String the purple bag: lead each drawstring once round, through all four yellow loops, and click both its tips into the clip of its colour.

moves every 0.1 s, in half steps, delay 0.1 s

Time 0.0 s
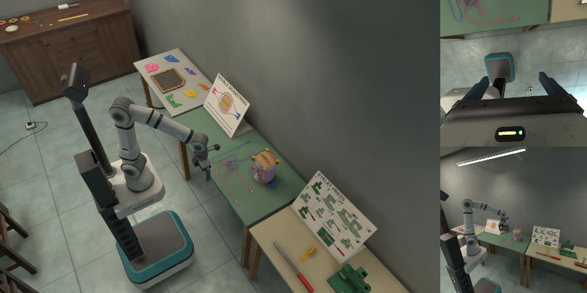C549 R474833498500600500551500414110e391737513

hold
R500494500
R500480500e500482500
R500466500e500464500
R500460500e503456500
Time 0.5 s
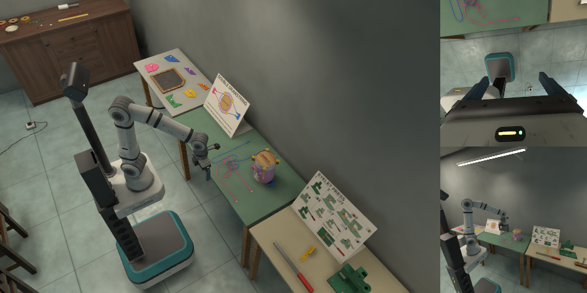C549 R474830499500600500551500414110e390736513

R500470500e503466500
hold
hold
hold
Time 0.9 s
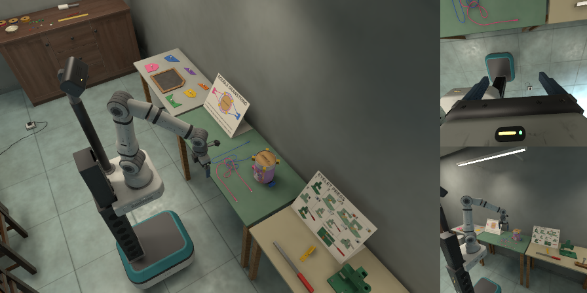C549 R474825499499600500550500414110e391729513

hold
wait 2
B500500494
B500500484
B500500469
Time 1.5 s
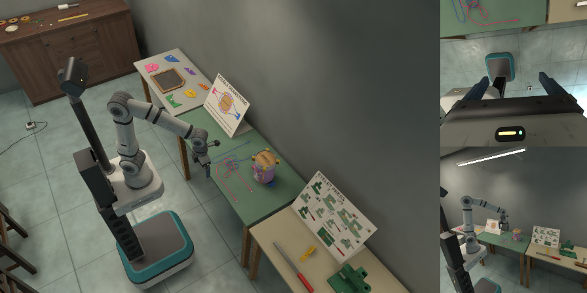C549 R474825498500600500550500414110e391729513

R500500497 B500500453
B500500437
B500500423
R498500499 B500499410
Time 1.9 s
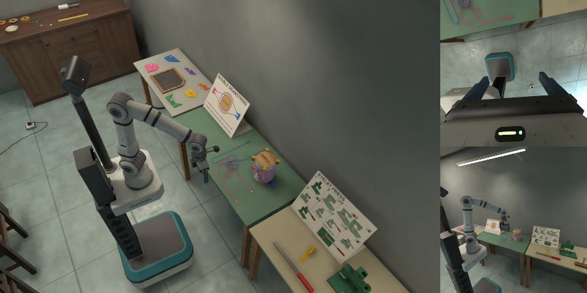C549 R473825489500600500543500409110e391729512

B500499399
B501498390
R501500498 B501498386
R501500498500502500500 B500499381
